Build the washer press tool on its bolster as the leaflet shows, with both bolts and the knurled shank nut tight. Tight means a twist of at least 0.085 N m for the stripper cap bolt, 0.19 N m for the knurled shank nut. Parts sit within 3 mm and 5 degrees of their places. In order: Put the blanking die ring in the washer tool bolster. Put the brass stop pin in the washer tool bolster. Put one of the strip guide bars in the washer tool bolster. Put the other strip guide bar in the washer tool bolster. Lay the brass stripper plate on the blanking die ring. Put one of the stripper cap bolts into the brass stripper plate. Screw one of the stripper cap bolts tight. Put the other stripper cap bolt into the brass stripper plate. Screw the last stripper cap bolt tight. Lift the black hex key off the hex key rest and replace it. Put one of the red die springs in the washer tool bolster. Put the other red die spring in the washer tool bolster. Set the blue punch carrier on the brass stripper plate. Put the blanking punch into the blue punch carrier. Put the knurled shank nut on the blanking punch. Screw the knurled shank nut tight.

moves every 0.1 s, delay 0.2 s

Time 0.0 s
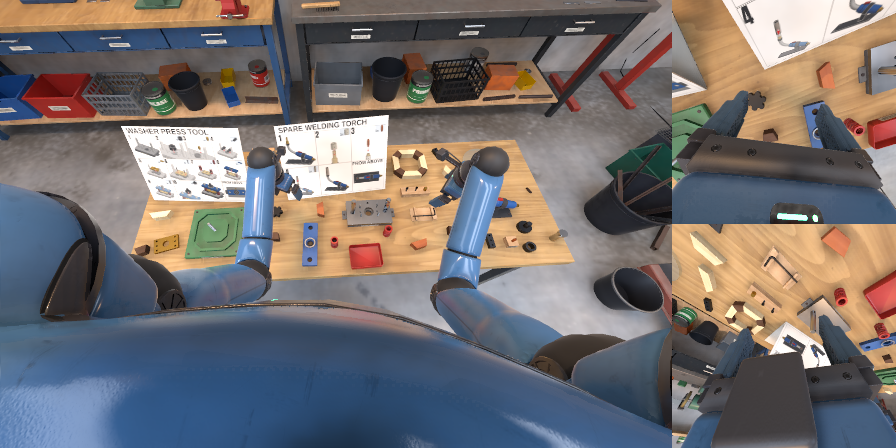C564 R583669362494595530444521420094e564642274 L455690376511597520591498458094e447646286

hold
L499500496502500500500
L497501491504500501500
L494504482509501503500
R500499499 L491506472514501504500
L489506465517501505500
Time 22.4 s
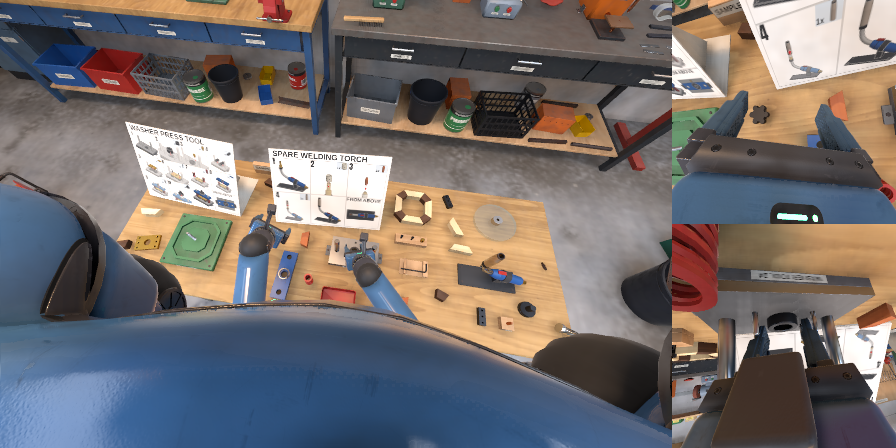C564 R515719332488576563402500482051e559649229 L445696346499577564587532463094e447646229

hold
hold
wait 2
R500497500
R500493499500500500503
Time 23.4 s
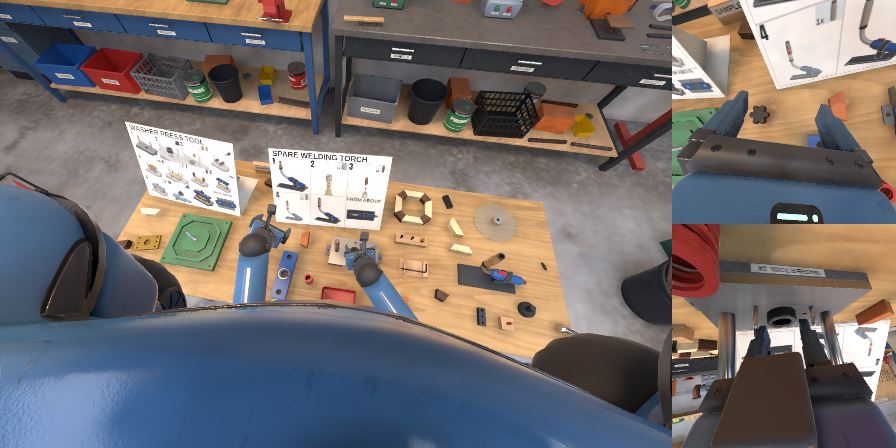C564 R515716332488577563402500482045e559649228 L445696346499577564587532463094e447646229

hold
hold
R500500500
hold
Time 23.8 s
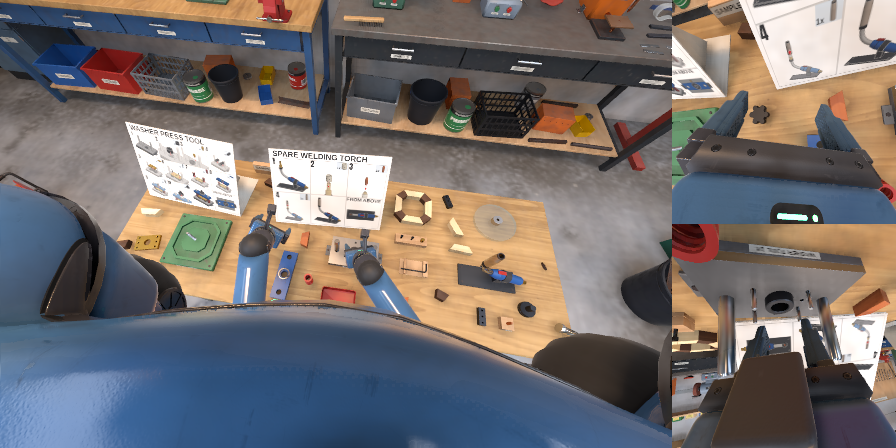C564 R515712332488577563402500482047e560649227 L445696346499577564587532463094e447646229

R500498500500500500503
R500493500
R500487500
R501476500
R504468500500501500500
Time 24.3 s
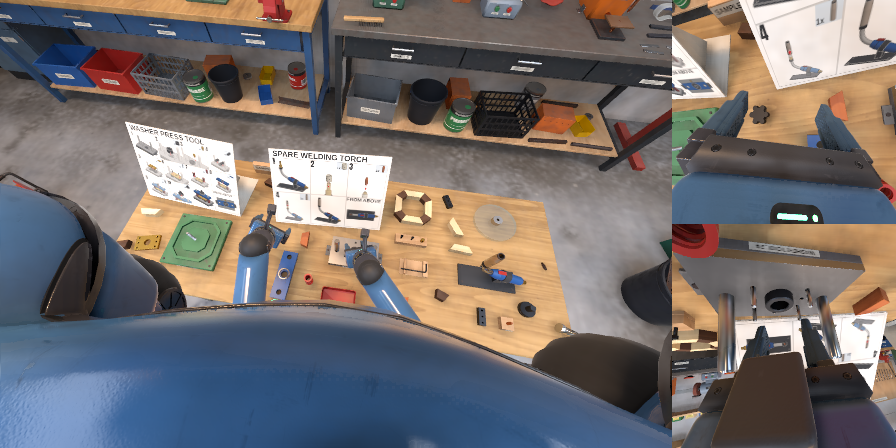C564 R515711332488577563402500482047e560649227 L445696346499577564587532463094e447646229

R513469502500504500500
R523477505499506500500
R535489507499509500500
R546500508499512499500
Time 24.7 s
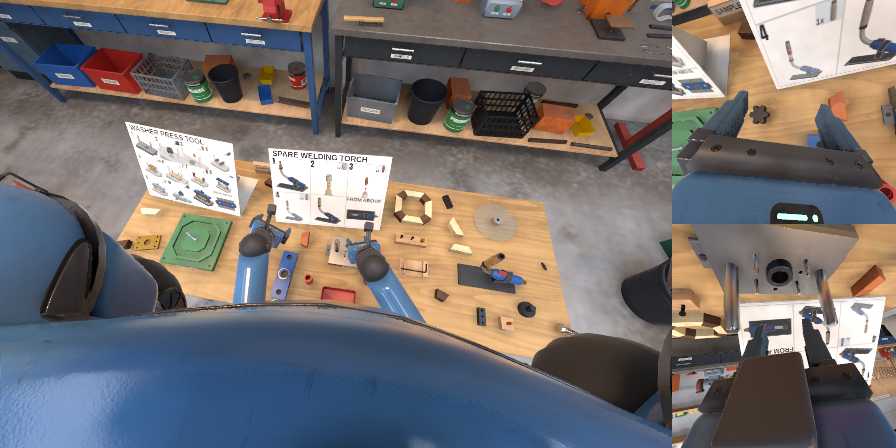C564 R519697333491577564401500486050e560649224 L445696346499577564587532463094e447646229

R552507509499514500500
R554510510499515500500
R555510509500515499500
R555510509500515499500
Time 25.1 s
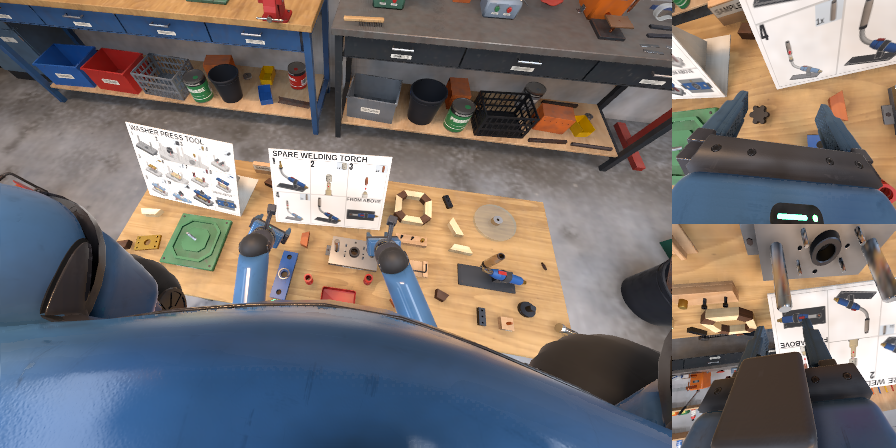C564 R540698336502578563400499504050e556649222 L445696346499577564587532463094e447646229

R555510509501515499500
R554509509501515499500
R550508509501514499500
R543508508501512499500
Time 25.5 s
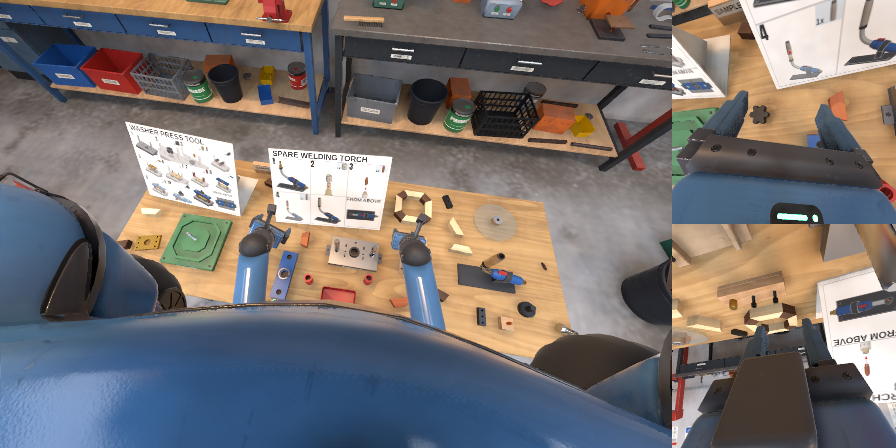C564 R564702340516578561404500526050e552649226 L445696346499577564587532463094e447646229

R531506506501509499500
R520503503501506499500
R510501501
hold
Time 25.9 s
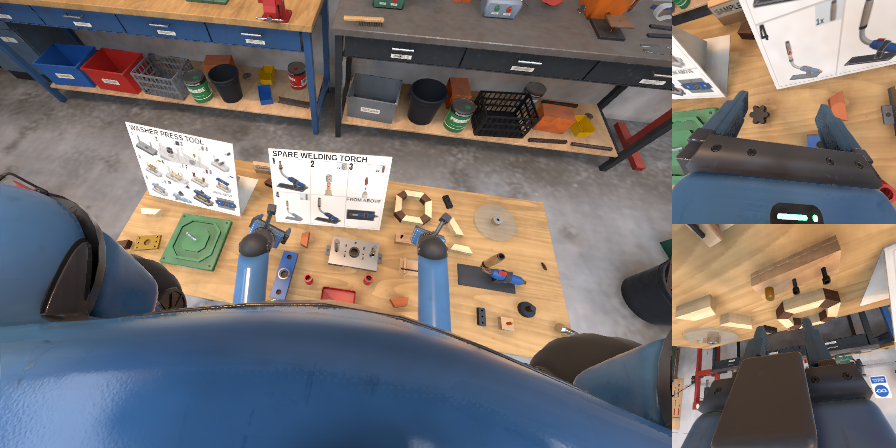C564 R580705343526577558409500541050e551650231 L445696346499577564587532463094e447645229

hold
R500505500500500500480
R500511500
R501517500
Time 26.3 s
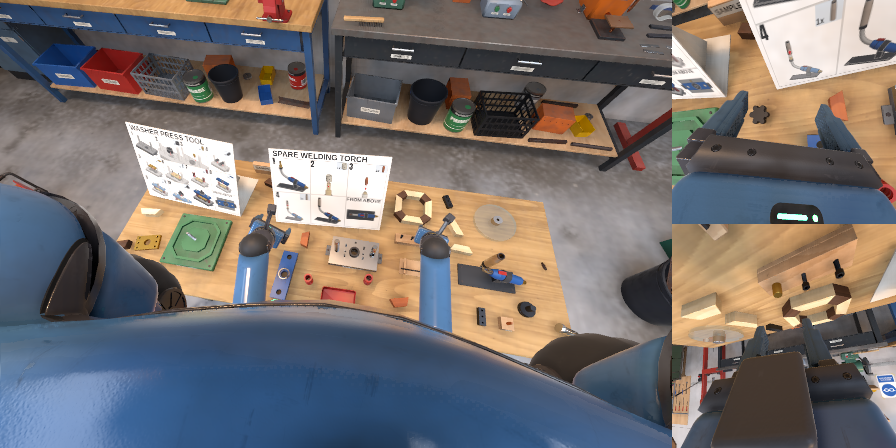C564 R582706343527576558409500542050e552650231 L445696346499577564587532463094e447646229

R501522500
R501521500
R501517500
R500512499
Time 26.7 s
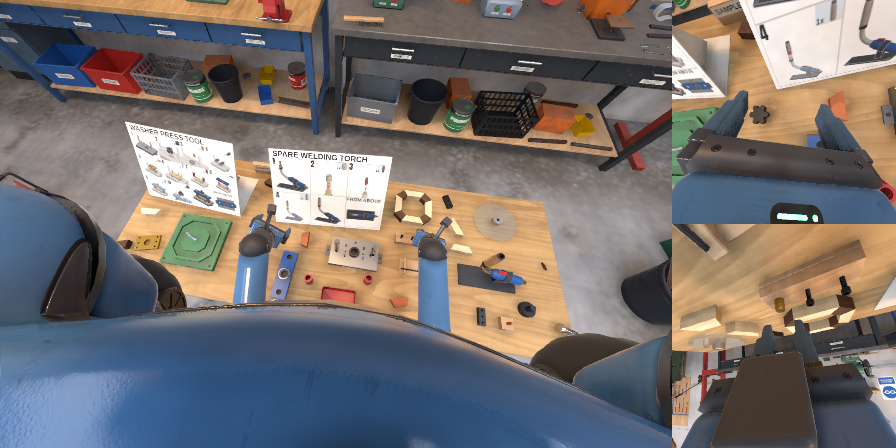C564 R582714343527577558409500542030e552650233 L445696346499577564587532463094e447645229

R500507499
R500503500
hold
hold
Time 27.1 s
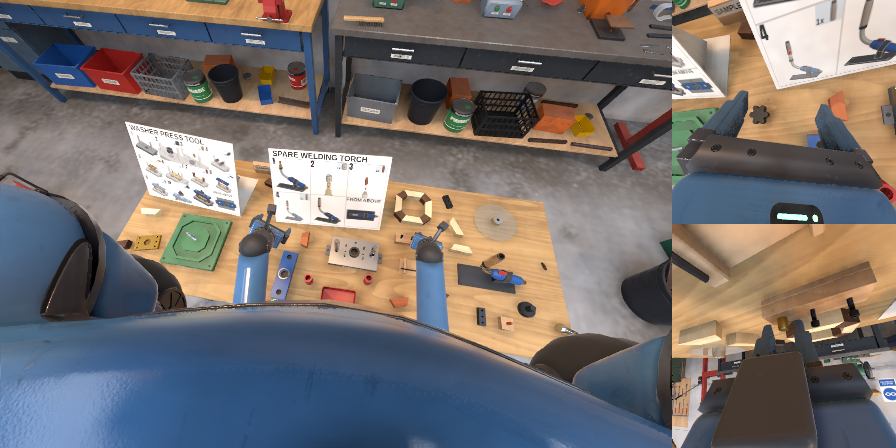C564 R582719343527576558409500542030e552650234 L445696346499577564587532463094e447646229

R500500499500500500470
hold
hold
hold
hold
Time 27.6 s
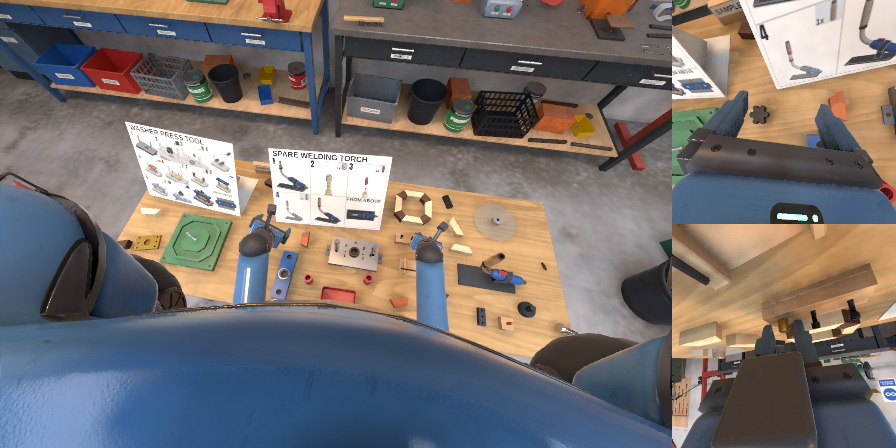C564 R582719343527576558409500542023e552650234 L445696346499577564587532463094e447646229

hold
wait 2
R500495500
R500489500
R496481500
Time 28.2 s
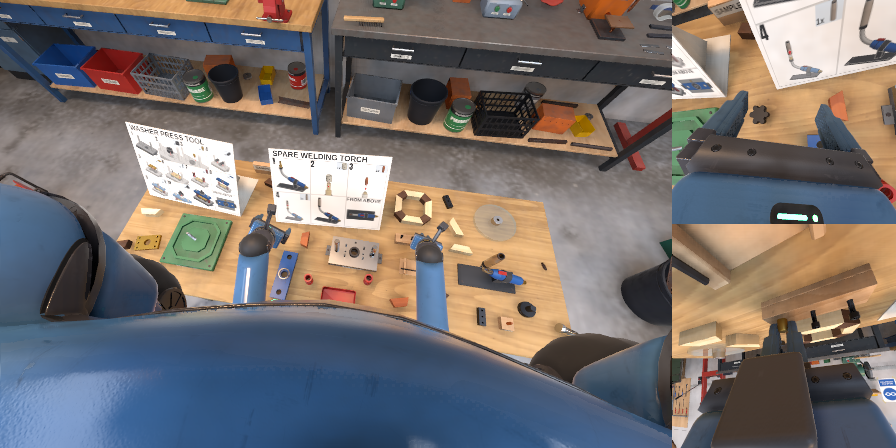C564 R582719343527576558409500542013e552650234 L445696346499577564587532463094e447646229

R491475500500499500500
R482476500500498500500
R473481500500497500500
R464488499500495500500
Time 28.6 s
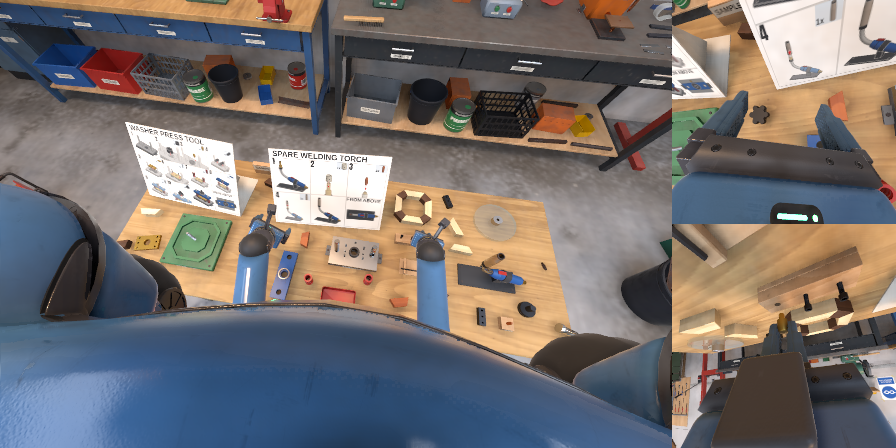C564 R579710343527577559409500541013e552650230 L445696346499577564587532463094e447646229

R457494499499494500500
R451497499499494500500
R448497500500494501500
R449498499500494501500
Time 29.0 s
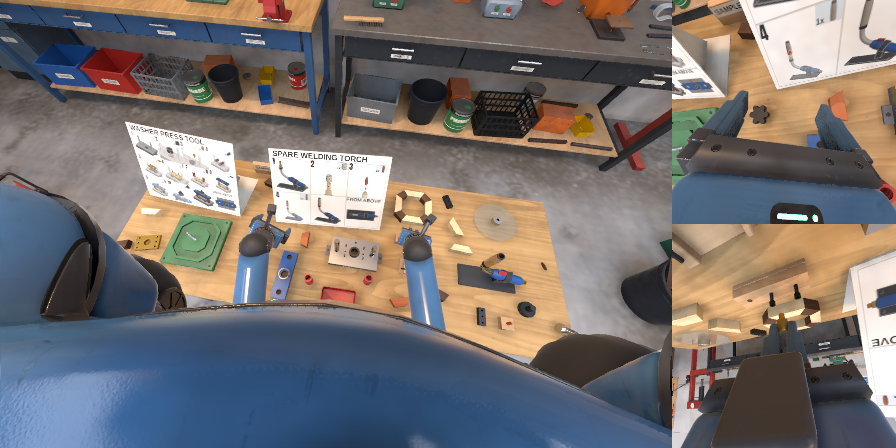C564 R562705343523577560406501535013e554650229 L445696346499577564587532463094e447646229

R450498499500494501500
R449497499500494501500
R449497499500493501500
R454501499500494500500
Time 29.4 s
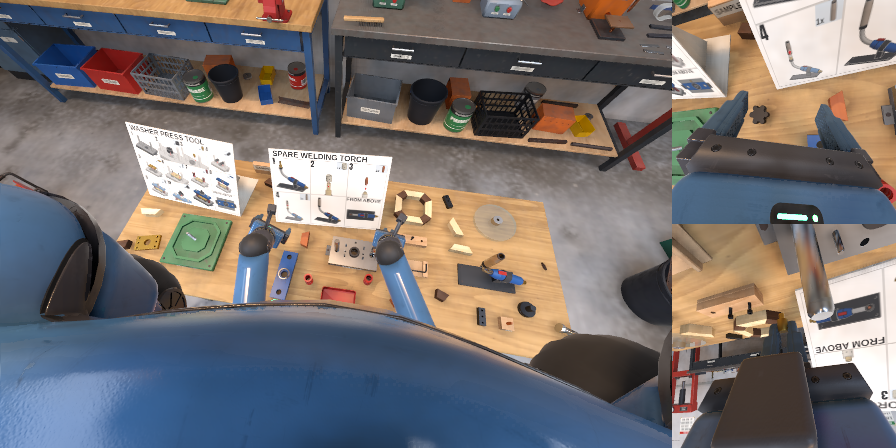C564 R543704342518577562404500528013e556650230 L445696346499577564587532463094e447646229

R462505500500495500500
R473511500
R483516500500498501500
R492520499
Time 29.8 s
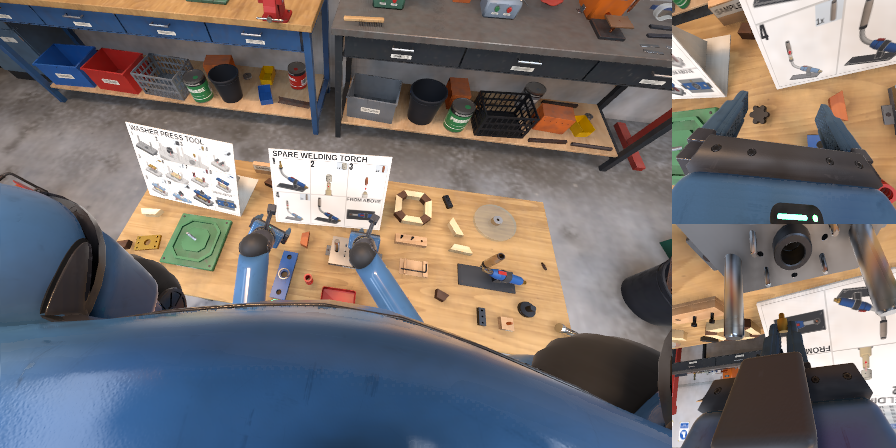C564 R521705342513576563402501519013e554650237 L445696346499577564587532463094e447646229

R497520499
R499515500
R500509500
hold
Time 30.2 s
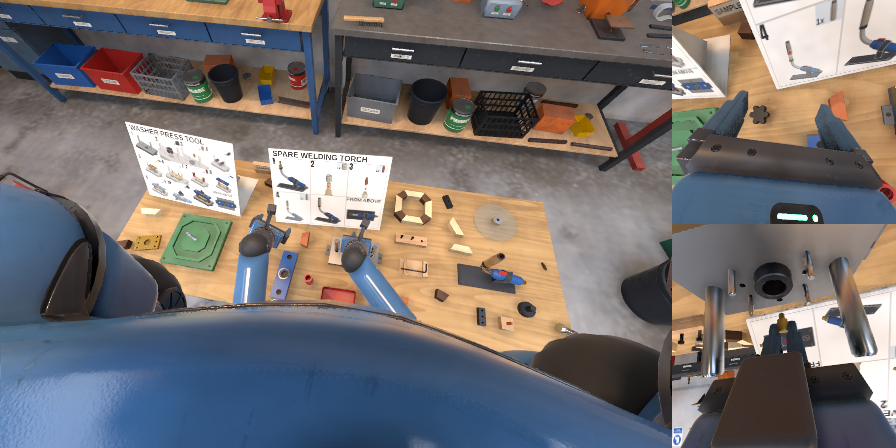C564 R518713342511577563402500518013e553650239 L445696346499577564587532463094e447646229

hold
hold
R500501500
R500502500
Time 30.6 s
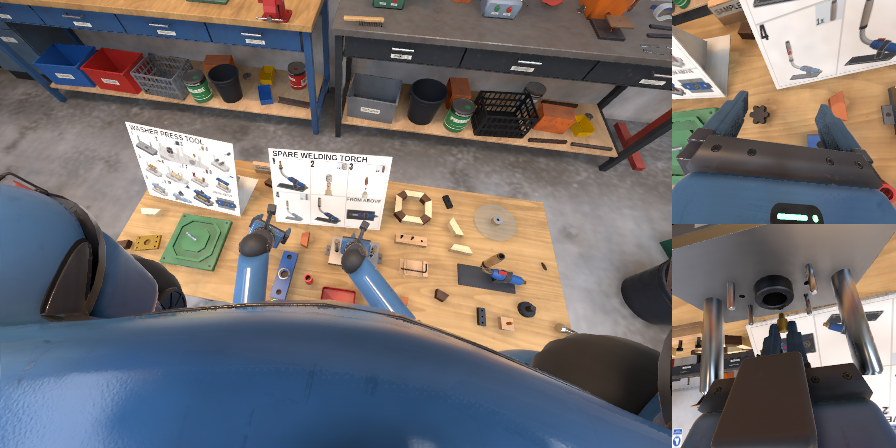C564 R518715342511577563402500518013e553650239 L445696346499577564587532463094e447646229

R500503500
R500503500
R500503500
R500504500
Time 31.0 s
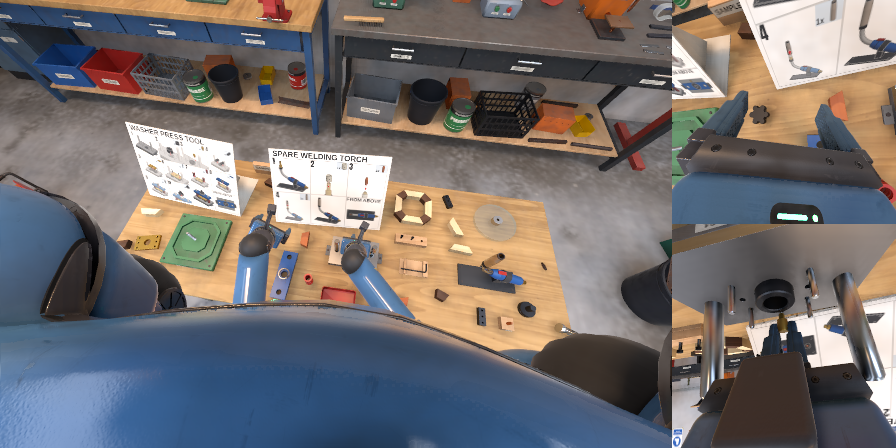C564 R518716342511577563402500518013e553650240 L445696346499577564587532463094e447646229

R500505500
R500505500
R500505500
R500505500
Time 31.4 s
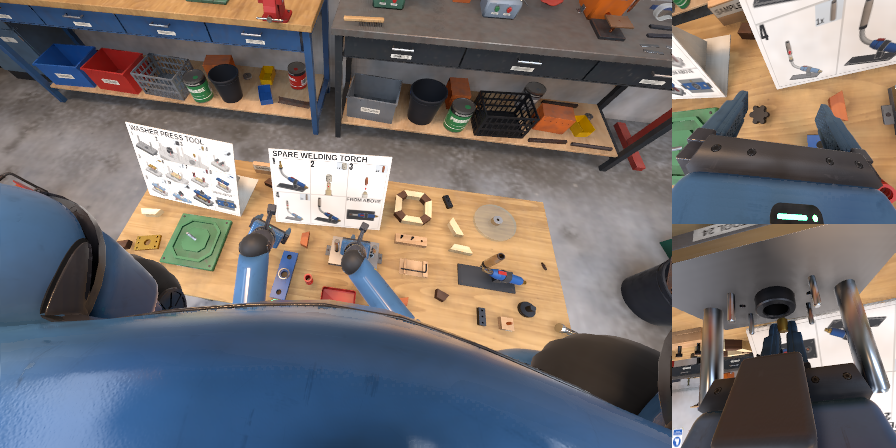C564 R518719342511576563402500518013e552650240 L445696346499577564587532463094e447646229

R500503499
R500503499
hold
hold
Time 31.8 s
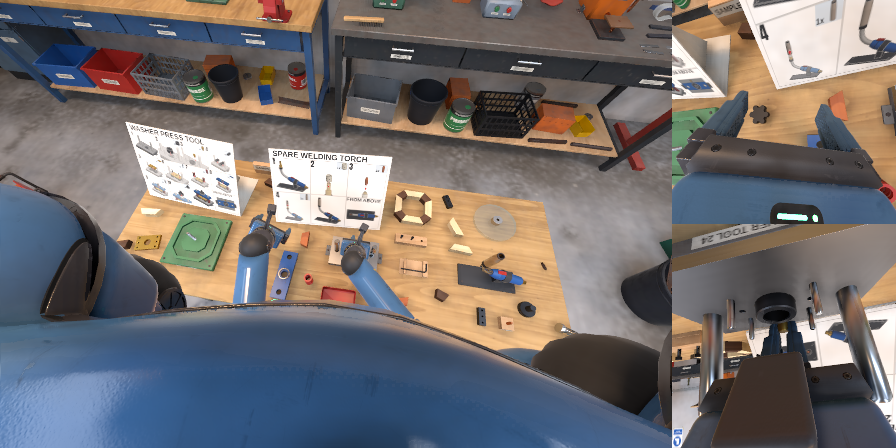C564 R518720342511576564402500518013e552650241 L445696346499577564587532463094e447646229

R500500500500500500500
hold
hold
hold
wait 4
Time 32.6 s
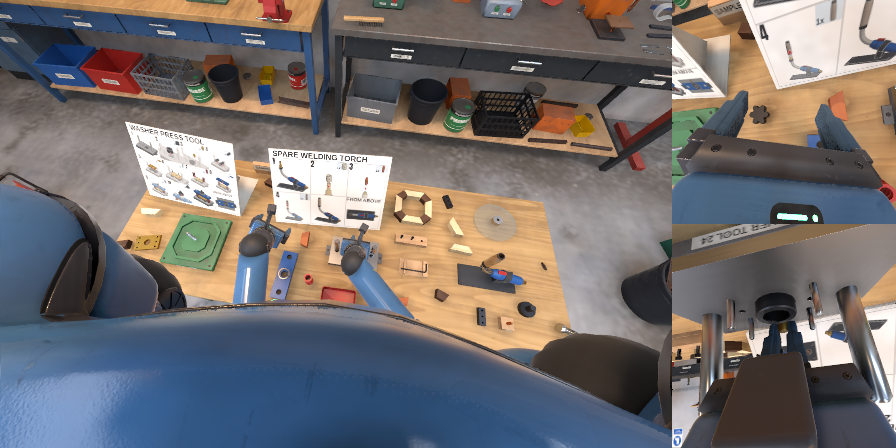C564 R518720342511576564402500518013e552650241 L445696346499577564587532463094e447646229

R500500500500500500515
R500500500500500500508
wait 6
R500495500
R500489499499500500500
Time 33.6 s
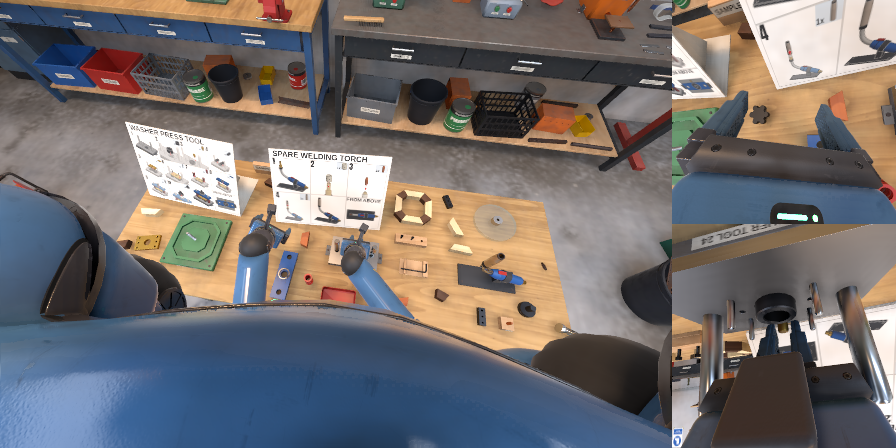C564 R518720342511576564402500518021e552650240 L445696346499577564587532463094e447646229

R500481499
R501474500
R501477500
R500484500
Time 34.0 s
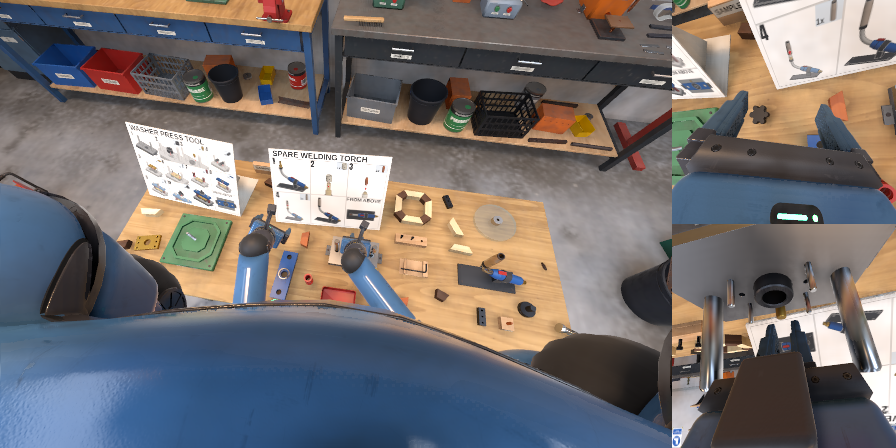C564 R518712342511577563402500518021e553650239 L445696346499577564587532463094e447646229

R500492500
hold
hold
R500495501500499502540 L500493500
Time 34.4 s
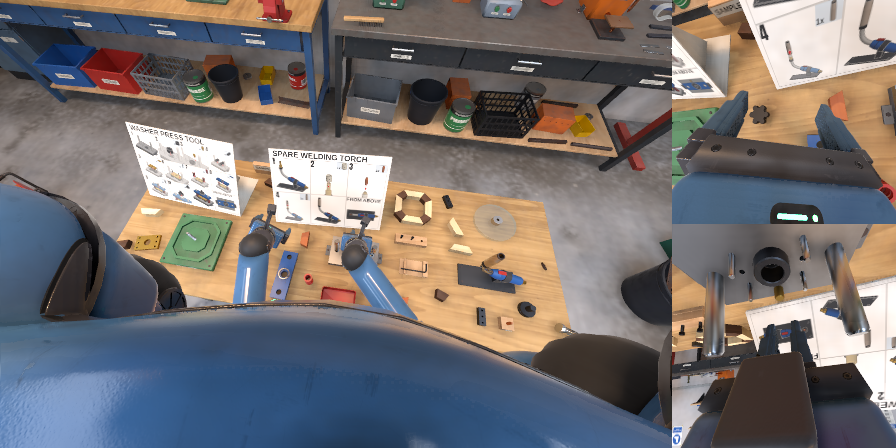C564 R518707342511577563402500518021e554650238 L445696346499577564587532463094e447646229

R501489502500497506540 L500485500
R507483505499496511540 L500476499
R515477508499496516540 L499468499
R525473514500499517540 L497460501500499500500
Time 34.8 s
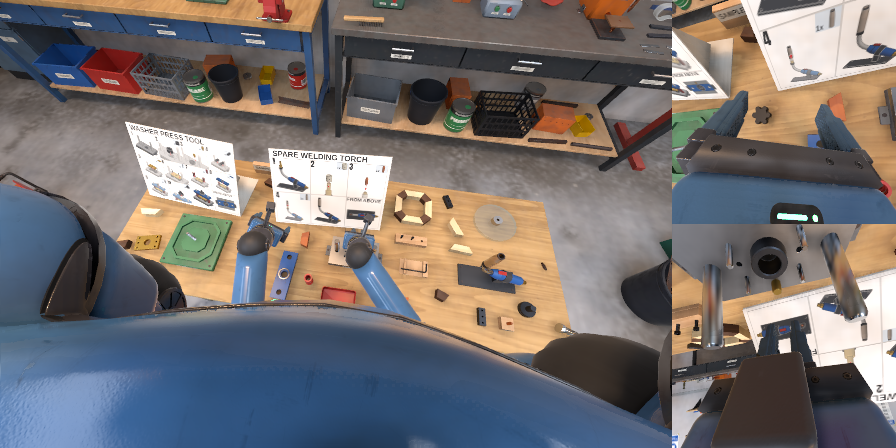C564 R519704342505577563401494515021e555650237 L445691346499577564587532463094e448645228

R534474518500504515540 L493456502500498500500
R539475521500511510529 L485459503499496500500
R542475522500515506500 L476466505499494500500
R544476522499516504500 L465470507499492500500
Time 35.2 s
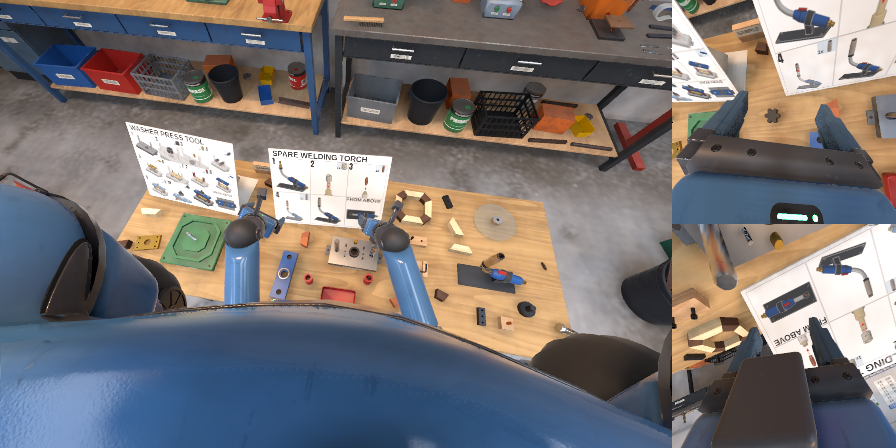C564 R531693349488577563406471517075e554650234 L442673347497577564588532465094e448646231

R544476522499517503500 L457472507499490500500
R544476521500517503500 L454472507499489500500
R544475521500516504500 L454473507499488500500
R544475521500516504500 L456474507499488500500
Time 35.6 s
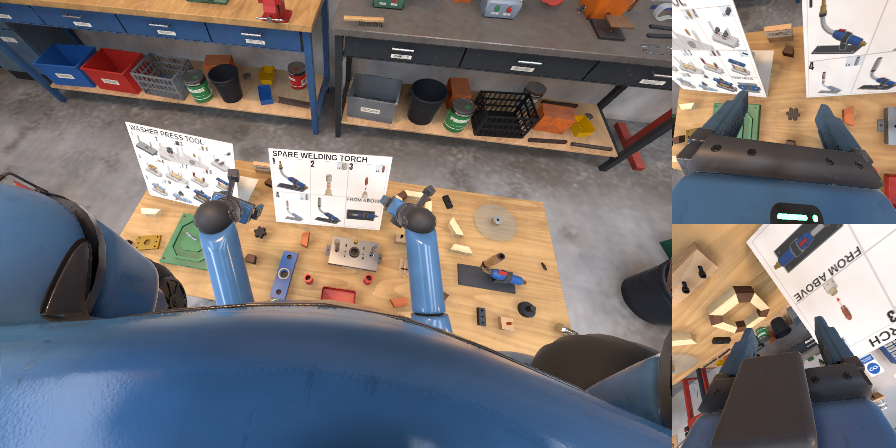C564 R550682359498577564415464540083e553650241 L427660349490578562592531476094e451649241

R544476521499515504500 L457475507499489501500
R544477520496515504500 L456475507499489501500
R543477520492515505500 L455474507500489500500
R542477519487514506500 L456474507500489501500
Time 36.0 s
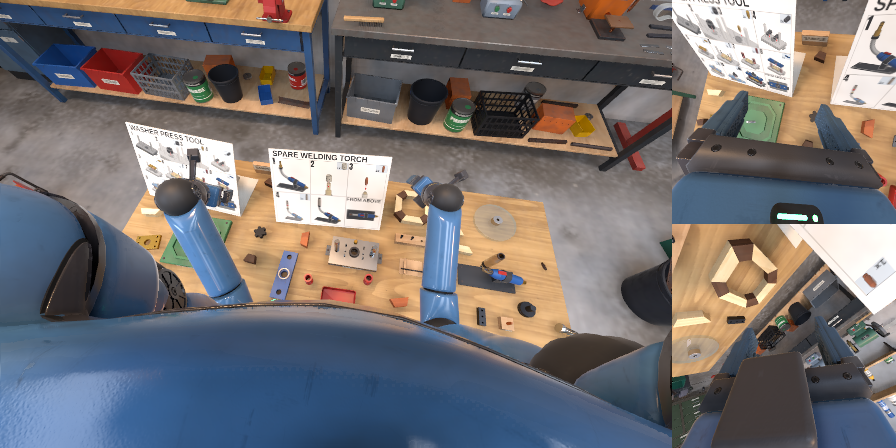C564 R573670369509578561432460561083e556648258 L405647353478578558595531494094e445650262

R542478517484514507500 L458475507500490501500
R542478517483514508500 L457474507501489501500
R542477516482514509500 L456473506501489501500
R541477516481514508500 L461476505501490501500
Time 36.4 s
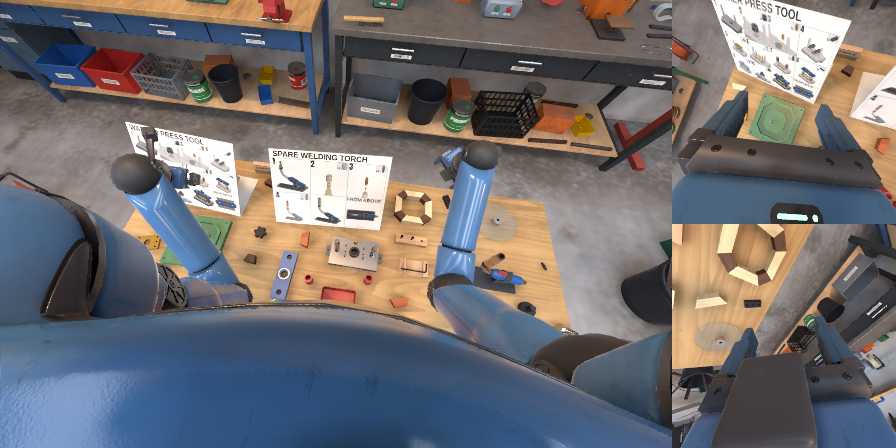C564 R592660377510591540452469582083e566638283 L385635356468578555594532510094e434647277

R540476516481514508500 L468480504501492501500
R536478514484513507500 L477486503500495501500
R532480511486512505500 L485490502500496500500
R523486507489508503500 L493495500
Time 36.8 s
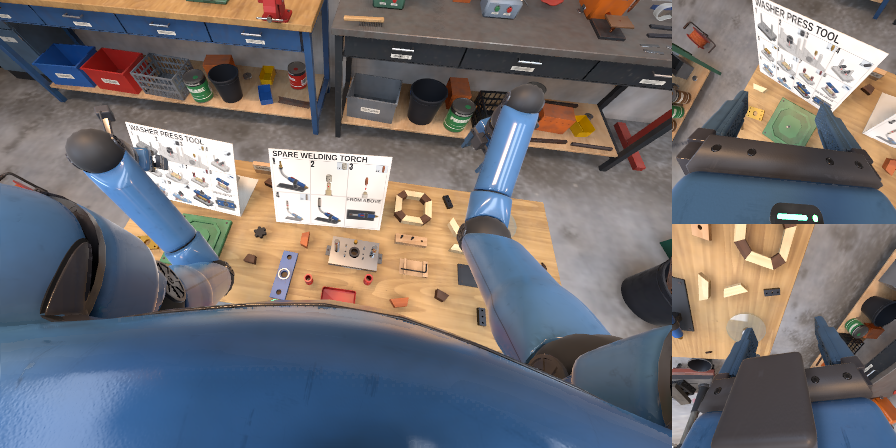C564 R608651383504599515471487595083e576621301 L371627358462577551592532520094e426643285

R514490505494505502500 L498498499
R506496502497503501500
hold
hold
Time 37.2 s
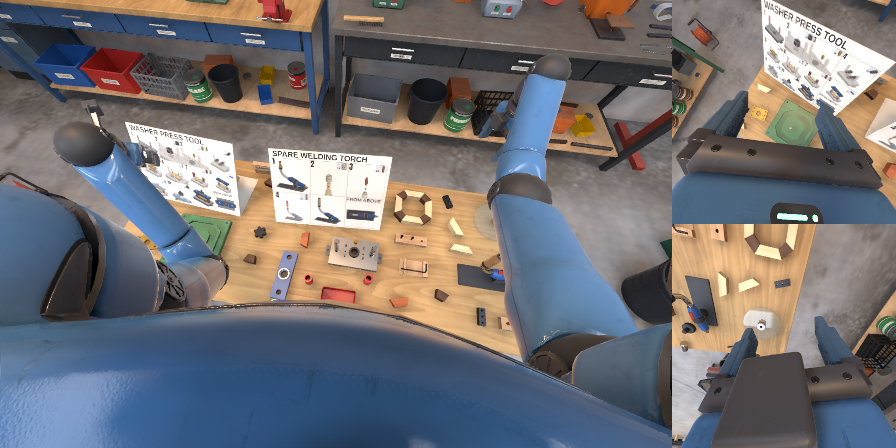C564 R616646386500600500483500598083e585601313 L368625358461577550592532523094e423641288

hold
hold
R500502500 L500502500
R500506500e500507500 L500506500e501507499
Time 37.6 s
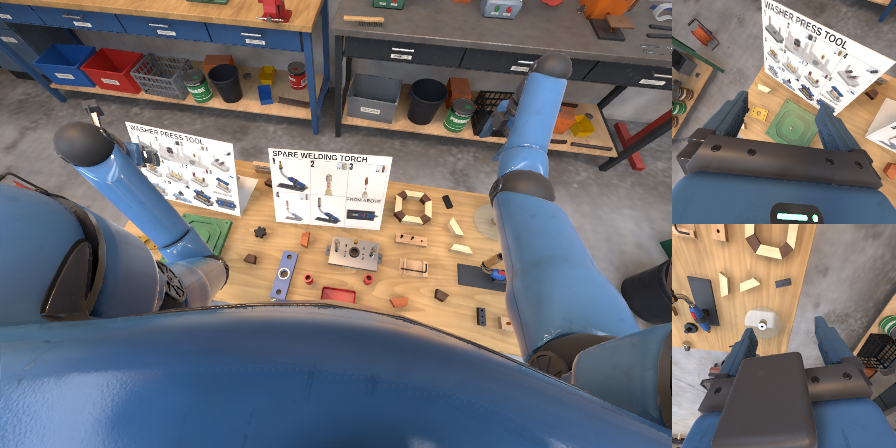C564 R617646386500600500483500599083e585599314 L369625358461577550592532523094e423641288

R500511500e500513500 L500511500e500513500
R500516500e500518500 L500515500e500518501
R500519500e500520500 L500519500e501520500
R500523500e500521499 L500524500e502522497
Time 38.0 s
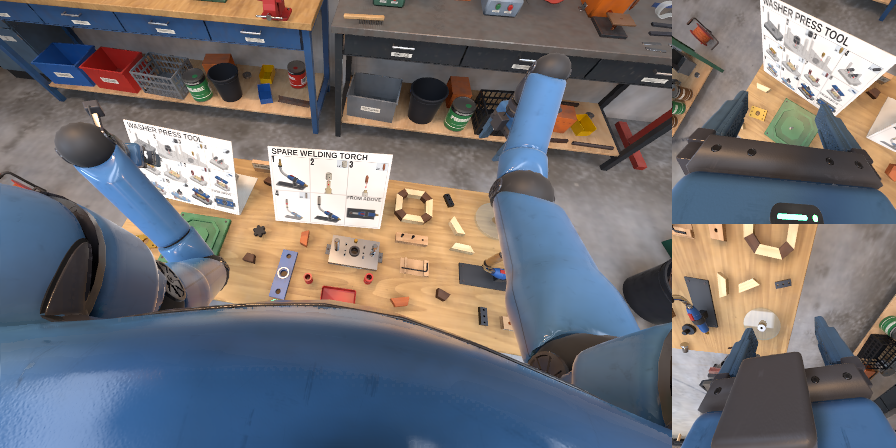C564 R617646387500600500483500599083e585598314 L369626358461577550592532523094e423641288

R500524500e500521499 L500524500e503522497
R500523499e500521499 L500522500e502521498
R500519500e500520500 L500519499e501520499
R500518500e500520500 L500518499e500520500
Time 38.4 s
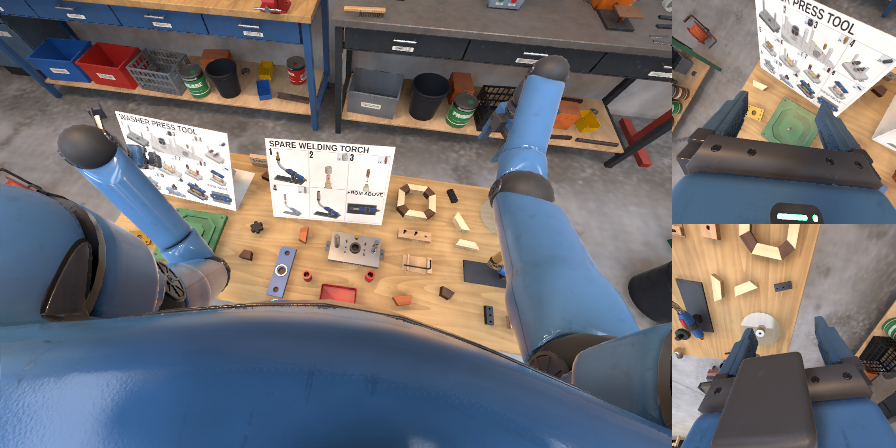C564 R617647386500600500483500599083e585598314 L369627358461577550592532523094e424641287

R500519500e500520500 L500519500e500520500
R500519500e500520500 L500519500e500520500
R500520500e500520500 L500520500e501520499
R500519500e500520500 L500519500e501520499
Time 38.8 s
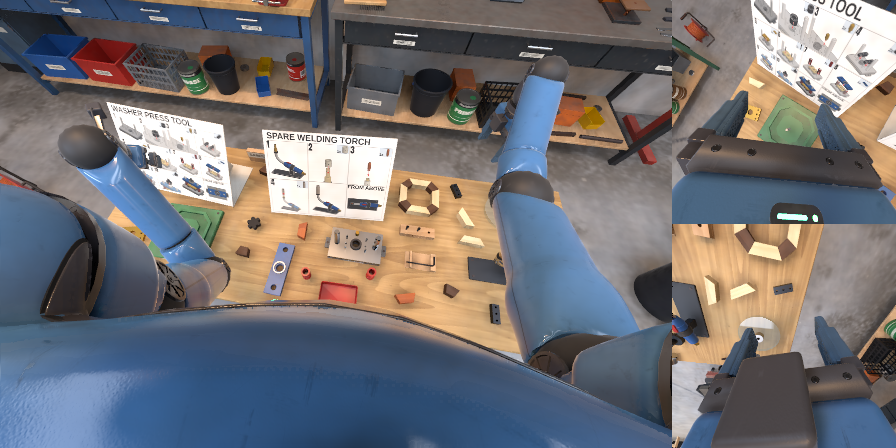C564 R617647386500600500483500599083e585600314 L369627358461577550592532523094e424642287

R500520499e500520500 L500520499e501520499
R500518499e500520500 L500519499e500520500
R500519500e500520500 L500519500e500520500
R500519500e500520500 L500518500e500520500
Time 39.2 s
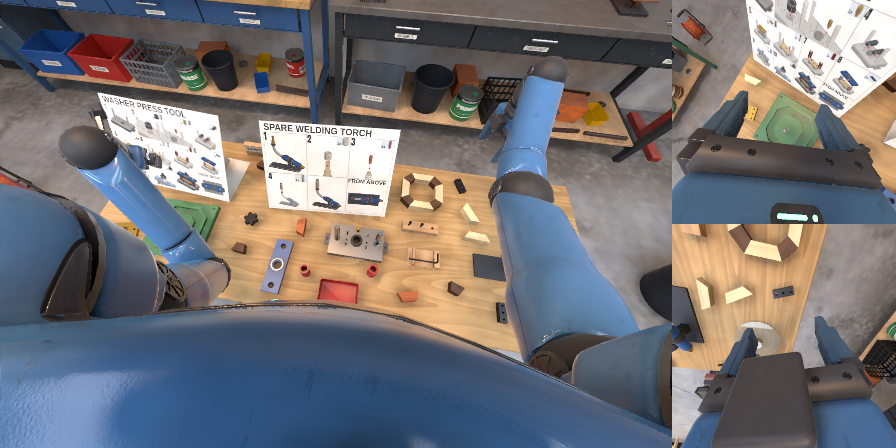C564 R616648386500600500483500599083e585599314 L369627358461577550592532523094e424641287

R500519500e500520500 L500519500e500520500
R500519500e500520500 L500519500e500520500
R500519500e500520500 L500519500e500520500
R500519500e500520500 L500519500e500520500
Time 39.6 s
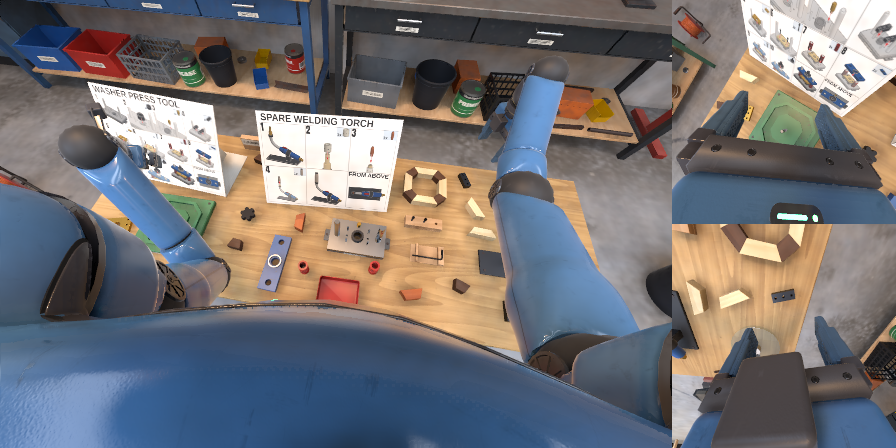C564 R617647386500600500483500599083e585599314 L369627358461577550592532523094e424641287

R500519500e500520500 L500519499e500520500
R500519500e500520500 L500519499e500521499
R500520500e500521500 L500520500e501521499
R500519499e500521500 L500519500e500520500
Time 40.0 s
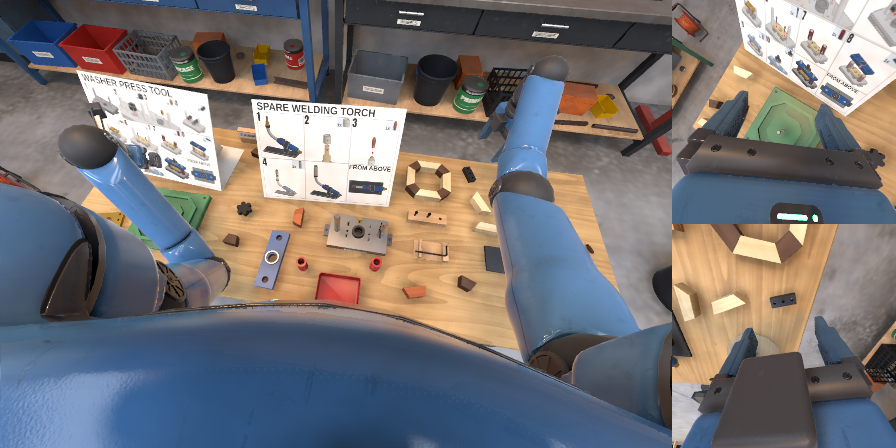C564 R617647386500600500483500599083e585598314 L369627358461577550592532523094e424641287

R500515499e500519500 L500515500e498519502
R500510500e501515501 L500510500e498515503
R500505500e500508500 L500505500e499508501
hold
